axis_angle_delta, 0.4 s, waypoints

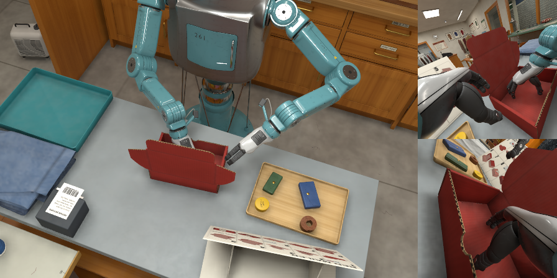R 554 60 16, 2 2 -100, 73 68 3, 88, tips 14 -7 124, 21 96 125, 4 97 125. L 539 215 157, 4 -43 -90, -91 35 -21, 61, tips 15 -9 125, 21 -85 125, 4 -84 125. Base. Camera 1305 332 1337, -55 -15 -82, -31 95 3

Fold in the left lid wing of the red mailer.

right position: -0.1 -0.4 -1.5; rotation: 0.60 -0.77 -0.21 0.8; gripper: 7.2; thumb: 0.3 0.9 0.2; index: 0.0 0.0 0.0; middle: 0.0 0.0 0.0
left position: 5.1 4.2 0.2; rotation: -0.69 0.15 0.70 33.6; thumb: 0.0 0.0 0.0; index: 0.0 0.0 -0.1; middle: 0.0 0.1 0.0
base: 0.0 0.0 0.0
